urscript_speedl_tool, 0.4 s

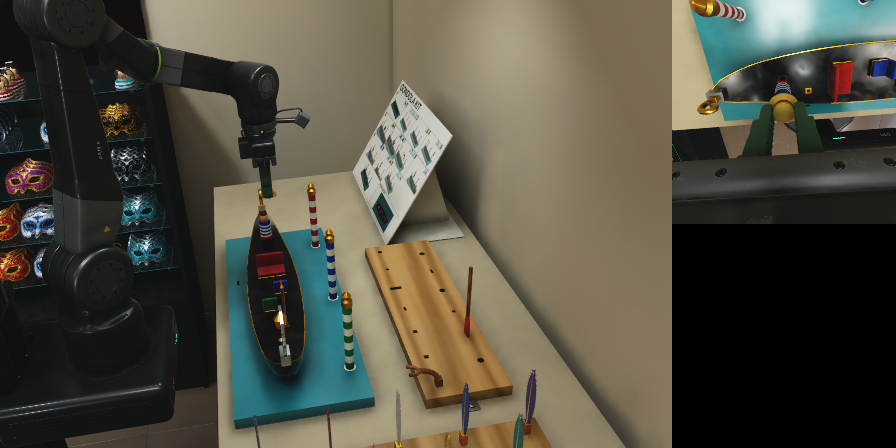R -172 589 1192, 0 100 0, 17 0 -98, 20. Base. Camera 805, -2 50 87, 100 5 0

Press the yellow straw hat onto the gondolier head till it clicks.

speedl(in_tool([-0.025, -0.003, 0.025, 0.00, 0.00, 0.00]), a=5)
rq_move(255)
set_base([0.000, 0.000, 0.000])
